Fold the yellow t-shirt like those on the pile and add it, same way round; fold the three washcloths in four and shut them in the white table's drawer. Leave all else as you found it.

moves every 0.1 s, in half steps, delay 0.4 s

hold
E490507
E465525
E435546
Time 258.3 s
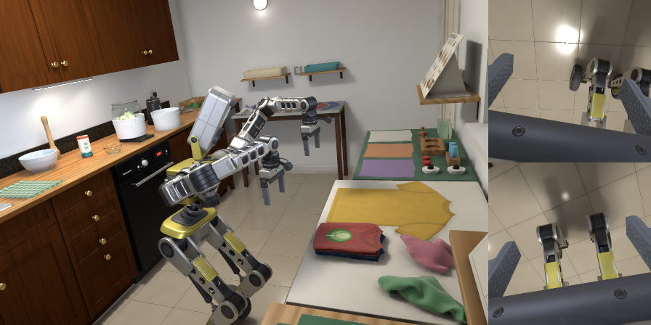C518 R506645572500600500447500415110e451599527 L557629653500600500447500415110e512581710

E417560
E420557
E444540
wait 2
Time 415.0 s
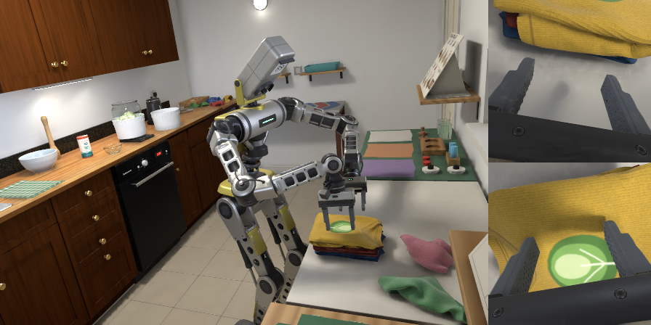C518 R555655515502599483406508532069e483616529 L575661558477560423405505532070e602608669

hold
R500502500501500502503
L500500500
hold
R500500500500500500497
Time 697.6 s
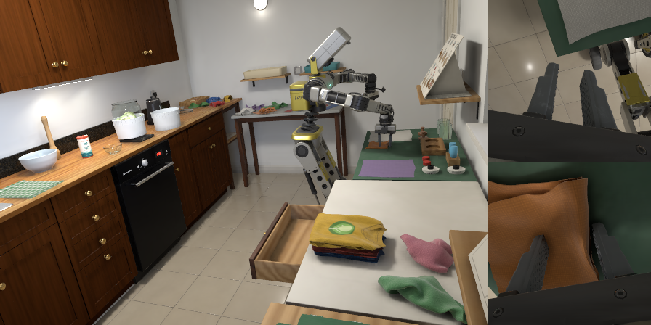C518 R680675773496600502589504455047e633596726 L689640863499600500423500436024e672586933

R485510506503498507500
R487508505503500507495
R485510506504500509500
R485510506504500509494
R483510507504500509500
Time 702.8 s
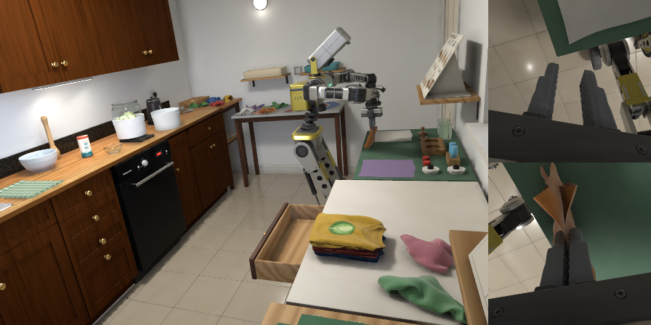C518 R665648781500600500584500446002e629583719 L689640863499600500423500436024e672586933

R496474500500516500500
R497478499500516500500
R499484496500514500500
R499486496500512500500
R497488499500510500500
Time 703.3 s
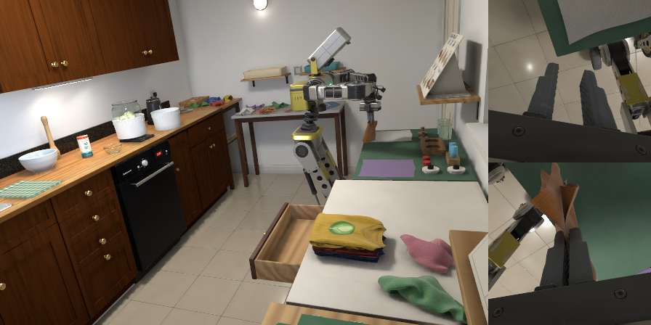C518 R663640781501600500573499431002e628579718 L689640863499600500423500436024e672586933

R500490500500508500500
hold
hold
hold
hold
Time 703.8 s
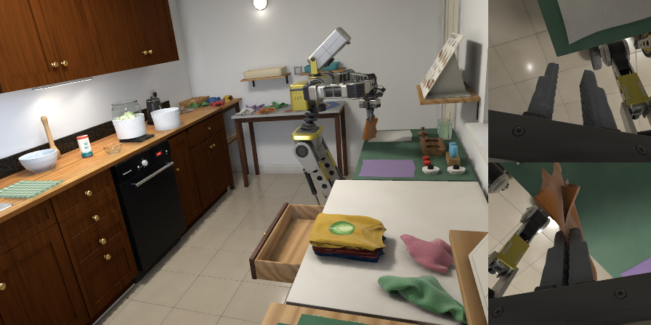C518 R663635781501600500564499423002e627577718 L689640863499600500423500436024e672586933

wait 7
B500500497
B499500492
R499500498 B498500486
B497500479
B496500473
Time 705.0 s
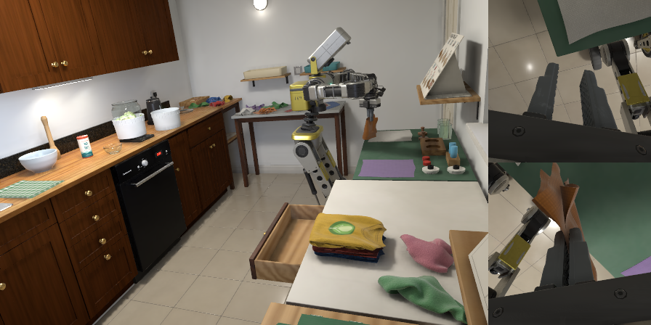C518 R663635781501600500564500423002e627577718 L689640863499600500423500436024e672586933

B495500467
L499500498 B494500461
B494500455
B493501450
R499500498 B492501445
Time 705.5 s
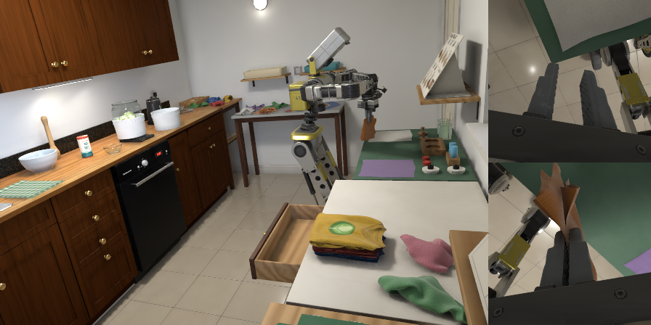C518 R658635777501600500559500419002e618577716 L690640857499600500419500441024e678586928

L500500500 B492500440
B491500436
B490501432
B490501429
B490501425
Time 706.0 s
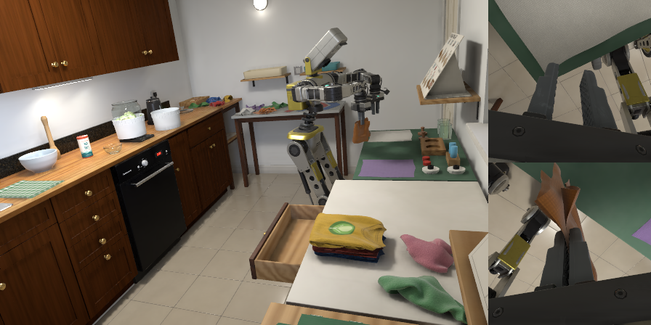C518 R644635767501600500544500410002e594577715 L690640840499600500410499456024e690586913

R500500500 L501500499 B489501422
B489501420
R499500502499502502500 B489500419
B488500417
B488501416
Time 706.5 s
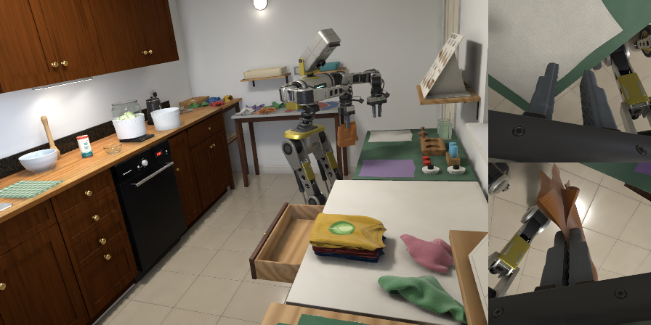C518 R621635757501600500519500402002e559577720 L684640816499600500402499481024e703586886

B488501415
L500500500 B488501415
B488501416
B489501417
B489501418
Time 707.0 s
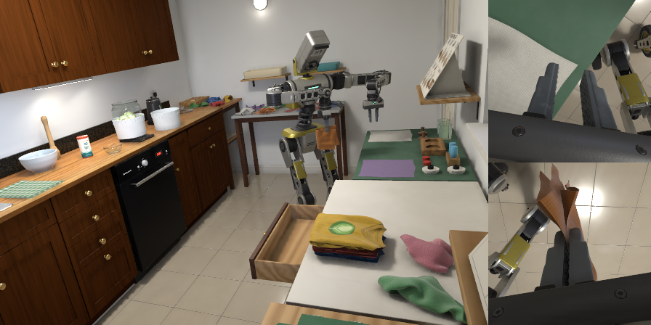C518 R591635755500600499486499401002e521577738 L669640791500600501401500513024e709586851

B489501420
B489501423
B489501426
B490501429
B491500432
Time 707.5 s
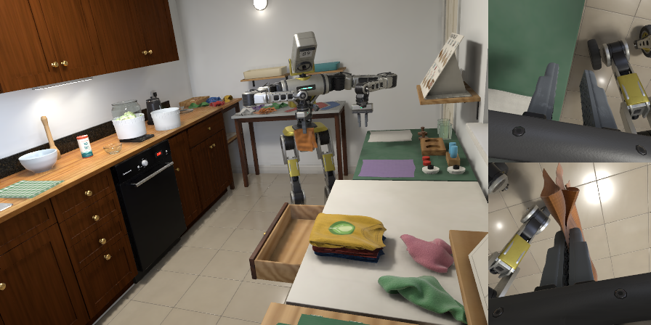C518 R561635761500600499456499410002e490577768 L647640771500600501410499543024e704586816

B491500436
B492500441
L502500501 B493501446
B493501451
B493500456
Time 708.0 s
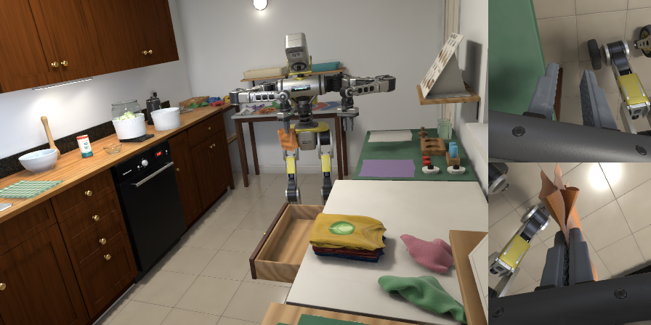C518 R538635775499600499433499426002e471577801 L623640761500600501425499566024e690586788

B494500461
B496500467
R501500497 B497500474
B497500480
B498500486
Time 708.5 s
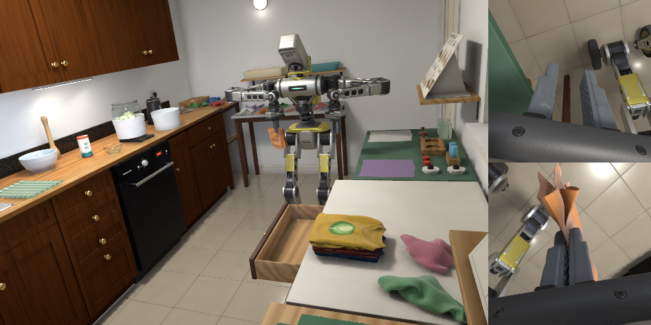C518 R524635788499600500419499441002e464577827 L605640757500600501440500580024e676586771

R503498501500498500500 L503500501 B499500492
R502500499 B501500498
B507500500
B515500500
B523500500
